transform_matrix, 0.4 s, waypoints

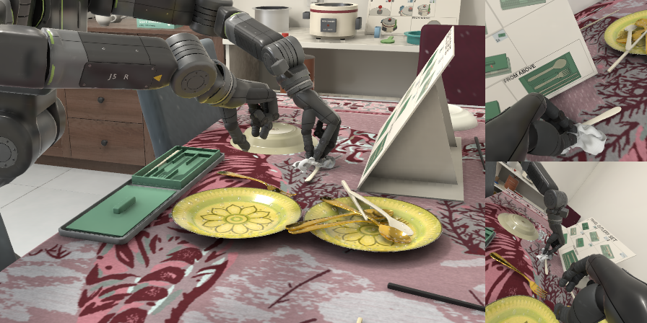R 460 -255 887, 21 27 -94, 58 74 34, 25, tips 15 27 124, 24 67 125, 6 67 125, -10 40 66, -22 39 60. L 588 -15 776, -16 -19 -97, -96 26 10, 0, tips 17 -39 126, 24 -50 126, 6 -46 125, -10 -43 56, -22 -42 51. Base. Camera 479 -1302 1197, -3 95 -32, 100 3 -1
right matrix: -0.789 0.576 0.211 0.460 0.614 0.741 0.271 -0.255 0.000 0.343 -0.939 0.887; gripper: 0.025; thumb: 0.015 0.027 0.124; index: 0.024 0.067 0.125; middle: 0.006 0.067 0.125; ring: -0.010 0.040 0.066; little: -0.022 0.039 0.060
left matrix: -0.229 -0.961 -0.155 0.588 -0.947 0.257 -0.193 -0.015 0.226 0.103 -0.969 0.776; gripper: 0.000; thumb: 0.017 -0.039 0.126; index: 0.024 -0.050 0.126; middle: 0.006 -0.046 0.125; ring: -0.010 -0.043 0.056; little: -0.022 -0.042 0.051
base: 0.000 0.000 0.000

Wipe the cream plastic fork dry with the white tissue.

right matrix: -0.789 0.576 0.212 0.460 0.614 0.742 0.270 -0.254 -0.001 0.343 -0.939 0.887; thumb: 0.015 0.028 0.124; ring: -0.010 0.041 0.067; little: -0.021 0.039 0.060
left matrix: -0.230 -0.961 -0.151 0.590 -0.946 0.257 -0.197 -0.029 0.228 0.097 -0.969 0.776; thumb: 0.016 -0.052 0.122; index: 0.022 -0.044 0.124; middle: 0.005 -0.042 0.123; little: -0.021 -0.041 0.051
base: 0.000 -0.001 0.000
